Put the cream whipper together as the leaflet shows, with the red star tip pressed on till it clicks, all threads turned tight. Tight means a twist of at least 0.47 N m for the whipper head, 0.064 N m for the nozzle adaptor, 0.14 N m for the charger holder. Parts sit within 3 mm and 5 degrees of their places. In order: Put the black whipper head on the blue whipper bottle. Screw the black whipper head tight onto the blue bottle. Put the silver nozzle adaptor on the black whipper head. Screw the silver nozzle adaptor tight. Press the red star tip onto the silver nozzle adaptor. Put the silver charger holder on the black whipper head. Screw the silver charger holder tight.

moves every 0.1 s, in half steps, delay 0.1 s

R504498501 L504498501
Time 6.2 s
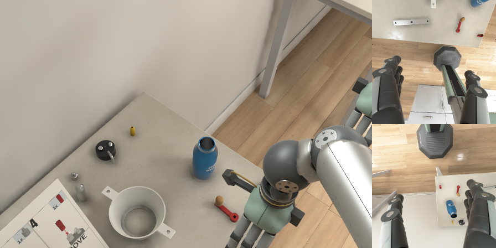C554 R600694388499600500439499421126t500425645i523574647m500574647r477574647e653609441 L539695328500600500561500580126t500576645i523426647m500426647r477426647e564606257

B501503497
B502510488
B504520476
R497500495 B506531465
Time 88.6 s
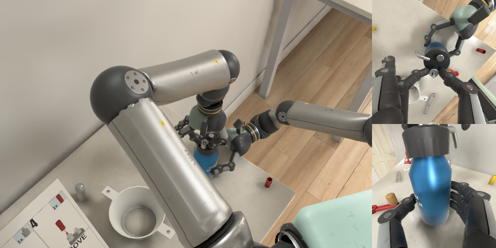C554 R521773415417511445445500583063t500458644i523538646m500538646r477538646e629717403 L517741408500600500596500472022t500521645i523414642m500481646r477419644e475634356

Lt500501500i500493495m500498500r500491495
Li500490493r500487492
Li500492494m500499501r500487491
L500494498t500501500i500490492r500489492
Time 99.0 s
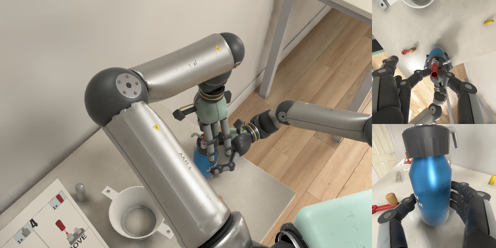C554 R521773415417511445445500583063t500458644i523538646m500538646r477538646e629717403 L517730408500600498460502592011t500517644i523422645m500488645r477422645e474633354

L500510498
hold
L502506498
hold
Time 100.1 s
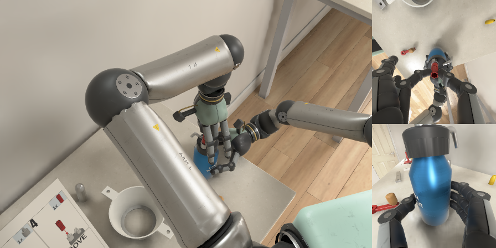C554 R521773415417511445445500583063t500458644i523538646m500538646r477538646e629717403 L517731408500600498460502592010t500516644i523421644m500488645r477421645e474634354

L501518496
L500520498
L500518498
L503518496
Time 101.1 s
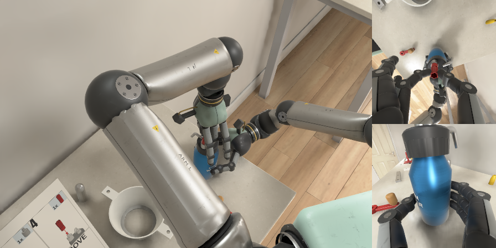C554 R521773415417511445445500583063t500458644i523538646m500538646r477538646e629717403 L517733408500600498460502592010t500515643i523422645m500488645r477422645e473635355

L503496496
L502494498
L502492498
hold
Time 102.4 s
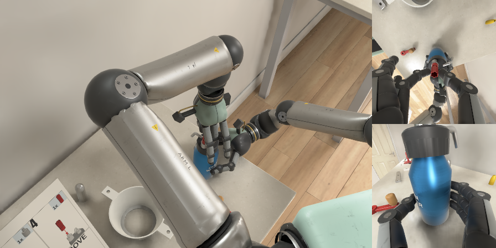C554 R521773415417510445445500583063t500458644i523537646m500538646r477538646e629717403 L517731408500600498460502592015t500518644i523422645m500486645r477422645e473634354

Lt500505500m500495500
hold
Lt500502500i500495497r500495497
Li500488493m500498500r500487492
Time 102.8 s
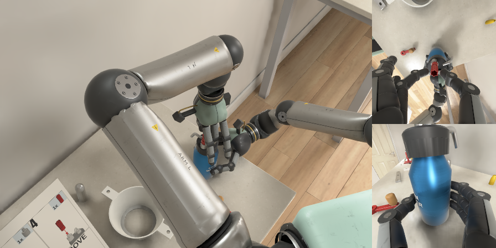C554 R521773415417511445445500583063t500458644i523537646m500538646r477538646e629717403 L517731408500600498460502592024t500522644i523419643m500481645r477419643e473634354

Lt500501501i500484490m500498501r500484490
L503496496i500486491m500498501r500485490e504494501
L501488496500498500500i500489492r500489492
L496476497502494500500t500502500m500497500
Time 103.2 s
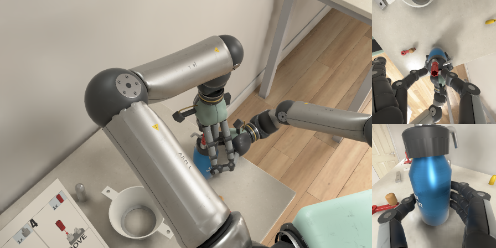C554 R521773415417511445445500583063t500458644i523537646m500538646r477538646e629717403 L517731408500600498460502591026t500523645i523403634m500479646r477403634e474634354

L487462494502480500500t500505500i500496497m500494500r500496497
L473452490502464500500t500506500i500498498m500493500e486480471
L450448484502440500500t500505500i500499499e483468457
L431452478502420500500e472478449
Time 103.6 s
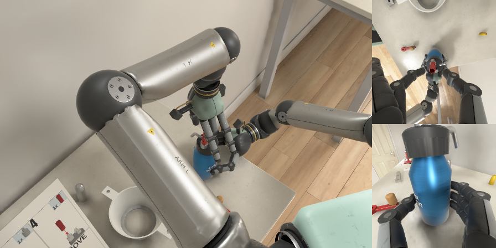C554 R521773415417511445445500583063t500458644i523537646m500538646r477538646e629717403 L512723407500600500442500581037t500528645i523398630m500473646r477397629e472630350

L415468474500406500500t500502500e466490448
L405486474498398500500e466498450
L403506474498396500500e461516455
L403524474498394500500e458534463
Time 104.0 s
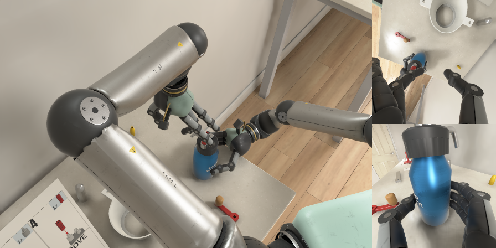C554 R521773415417511445445500583063t500458644i523537646m500538646r477538646e629717403 L493717402501600500402501522040t500530645i523398629m500472646r477397629e464627337

L405538472498394500500e459542467
L407548473500394502500e461546469
L413554475500394502500e466548474
L413558475500394500500e470548475
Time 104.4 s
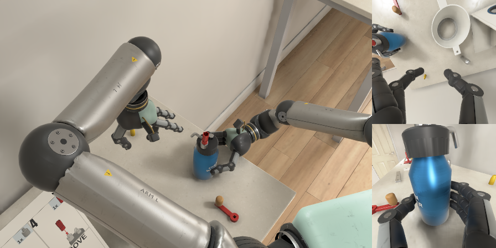C554 R521773415417511445445500583063t500458644i523537646m500538646r477538646e629717403 L472726397501600500417500445041t500530645i523398629m500472646r477397629e454635328

L417560476500396500500e475548480
L417560476500396502500e479546482
L419556476500398502500e480550485
L424550479500406500500
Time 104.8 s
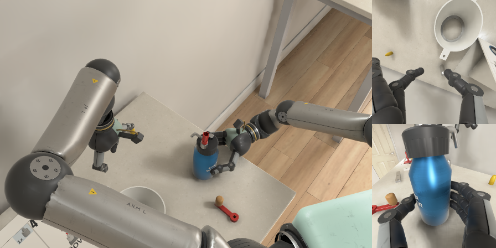C554 R521773415417511445445500583063t500458644i523537646m500538646r477538646e629717403 L453740392500600500481500402041t500530645i523398629m500472646r477397629e448646322

L430544480500416500500
L440534482500428502500
L454524484502444502500
L467514489502460500500
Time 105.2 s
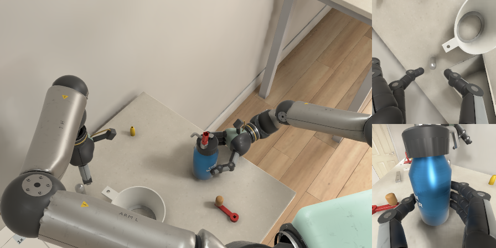C554 R521773415417511445445500583063t500458644i523537646m500538646r477538646e629717403 L438749388500600499540499408041t500530645i523398629m500472646r477397629e445654318

L479508492500474500500
L488504496500486500500
L496500497500494502500
hold
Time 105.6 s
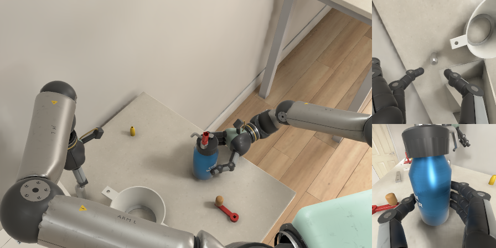C554 R521773415417511445445500583063t500458644i523537646m500538646r477538646e629717403 L433751387501600500555500417041t500530645i523398629m500472646r477397629e444657317

L504498499500500500500
hold
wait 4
L503506496
L501518496
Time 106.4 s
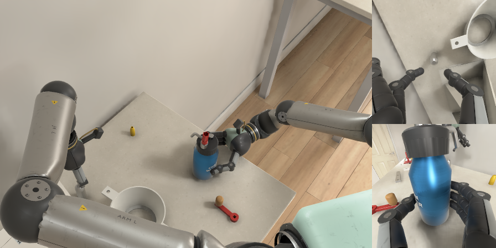C554 R521773415417511445445500583063t500458644i523537646m500538646r477538646e629717403 L434752387500600500555500417041t500530645i523398629m500472646r477397629e444657317

L501534496e502508512
L502546498t500498500m500501500e502510512
L502548498t500495500m500505500
L500544498
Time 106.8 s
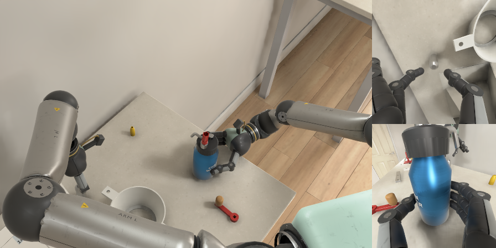C554 R521773415417511445445500583063t500458644i523537646m500538646r477538646e629717403 L433760387500600500555499417040t500529645i523398629m500472646r477397629e444659318

L502532498t500498500m500503500e499528508
L502520498t500492498i500503503m500510497r500502502
L503510496t500498500i500499500m500502500r500500499
Lt500500501m500499501
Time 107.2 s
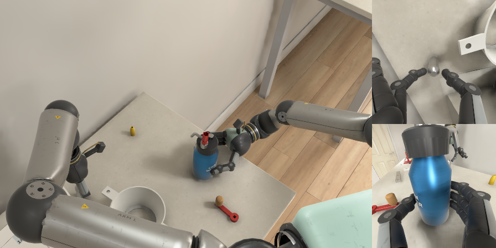C554 R521773415417511445445500584063t500458644i523537646m500538646r477538646e629717403 L433767386501600500555499417026t500524644i523398630m500480645r477398630e444664320

Lt500502501
Lt500499500m500500501
Lt500495500m500505500
Lt500494500
Lt500495500m500506500r500496496
